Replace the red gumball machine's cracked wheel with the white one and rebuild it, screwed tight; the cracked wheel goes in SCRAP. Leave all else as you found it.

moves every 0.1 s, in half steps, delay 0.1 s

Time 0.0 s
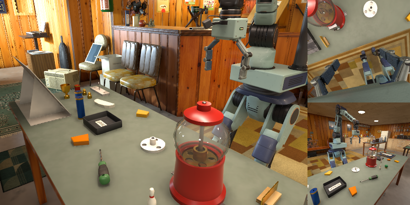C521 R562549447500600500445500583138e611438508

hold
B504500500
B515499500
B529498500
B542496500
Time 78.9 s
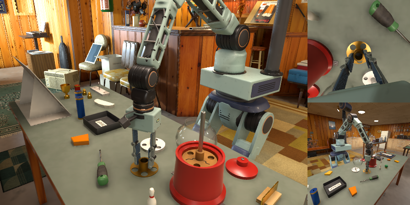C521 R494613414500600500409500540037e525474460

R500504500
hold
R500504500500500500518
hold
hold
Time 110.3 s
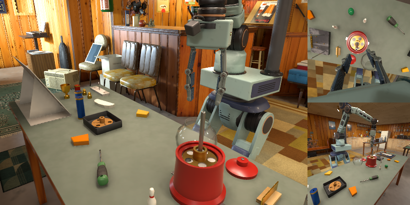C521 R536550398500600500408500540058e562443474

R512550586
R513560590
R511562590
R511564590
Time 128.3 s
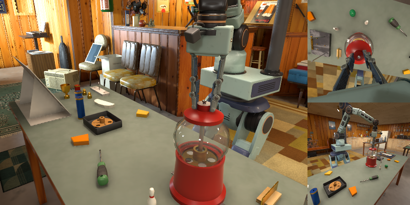C521 R535552390500600500408500540034e557447467

R500502500
hold
hold
hold
R498488501
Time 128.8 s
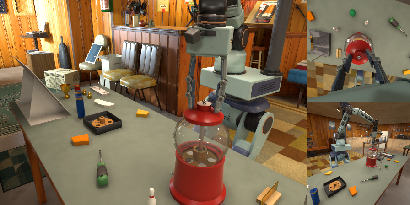C521 R535553390500600500408500540054e557447467

R496466501
R485450504500496500500
R465446507500490500500
R437462511502482499500
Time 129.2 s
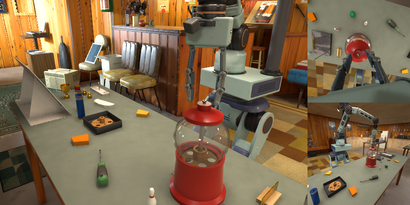C521 R532545390500600500407500538054e557445470

R411482515502474499500
R397504519500470500500
R394520520500470500500
R401540518500474500500e439534495
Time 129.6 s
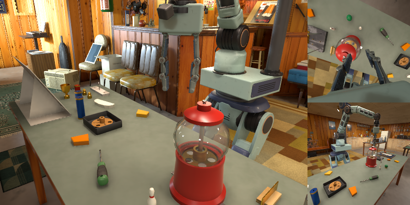C521 R512542394500600500402500519054e548450470

R413566515501476502500
R421582515501478502500
R429588513499480502500
R431590512499480502500
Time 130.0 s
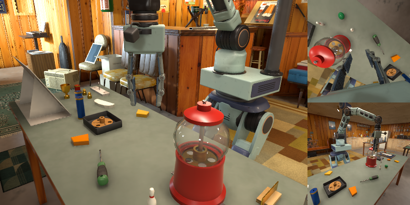C521 R493557397501600501400501501054e535459467

R429590515500480500500
R431590512500480500500
R429592515499480502500
R431588514499482502500
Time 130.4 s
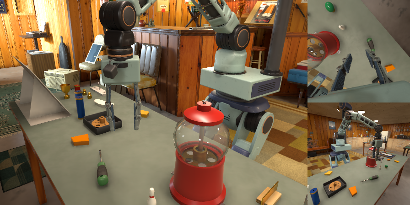C521 R478577400501600501401501485054e523473465

R433584514501482502500
R446570508501484502500
R460552506499488502500
R476528504499494502500
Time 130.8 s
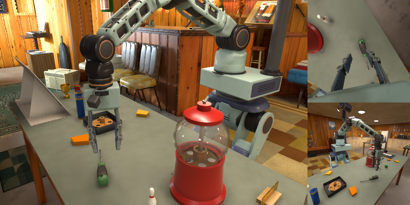C521 R465594402501600501404501473054e515487463

R490512501
hold
hold
hold
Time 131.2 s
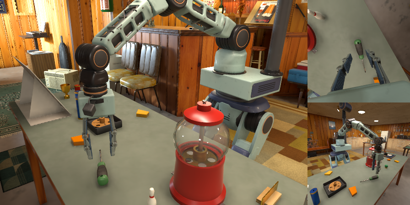C521 R462597402500600500404500471054e514489463

R499516498
R499536496500502500500
R497556495500504500500
R497564495500504500500
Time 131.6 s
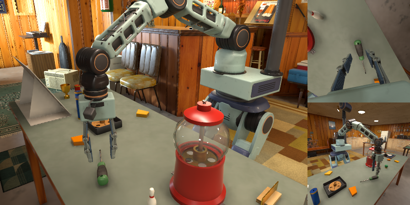C521 R462602402500600500404500472054e513493461

R497560497
R499548498
R499534498
R500524500
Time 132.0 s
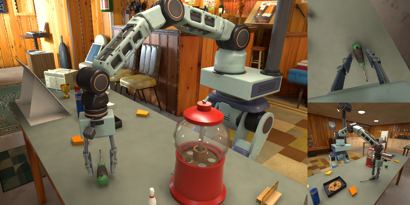C521 R462614401500600500404500474054e512501459

R500512500
R500504500
hold
hold
